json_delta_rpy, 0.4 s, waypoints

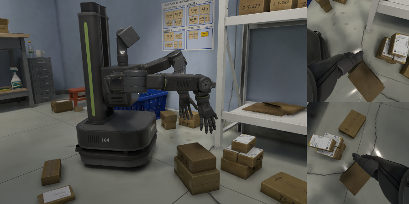R 524 -234 343, -25 69 -68, 49 -51 -70, 31, tips 58 73 73, 28 113 89, 5 121 93, -18 114 89, -40 96 77. L 473 -144 343, 47 -57 -68, 20 -68 70, 31, tips 58 -74 73, 28 -113 88, 5 -122 93, -18 -115 89, -39 -96 78. Base. Camera 502 -1322 673, -20 95 -22, 98 19 -3

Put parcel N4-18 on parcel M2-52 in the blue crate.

{"right": {"position": {"x": 0.0, "y": 0.1, "z": 0.1}, "grip": 0.38, "thumb": {"thumb_x": 0.3, "thumb_y": -0.1, "thumb_z": 0.0}, "index": {"index_x": -0.1, "index_y": -0.5, "index_z": 0.3}, "middle": {"middle_x": 0.0, "middle_y": 0.4, "middle_z": 0.7}, "ring": {"ring_x": 0.1, "ring_y": 0.0, "ring_z": 0.0}, "little": {"little_x": 0.3, "little_y": -0.3, "little_z": 0.7}}, "left": {"position": {"x": -0.2, "y": 0.2, "z": 0.2}, "thumb": {"thumb_x": 0.3, "thumb_y": 0.1, "thumb_z": 0.0}, "index": {"index_x": -0.2, "index_y": 0.3, "index_z": 0.2}, "middle": {"middle_x": 0.0, "middle_y": 0.8, "middle_z": -0.2}, "ring": {"ring_x": -0.1, "ring_y": -0.1, "ring_z": -0.1}, "little": {"little_x": 0.4, "little_y": 0.9, "little_z": -0.2}}, "base": {"forward": 11.3, "left": -30.8, "turn_left": -2.8}}
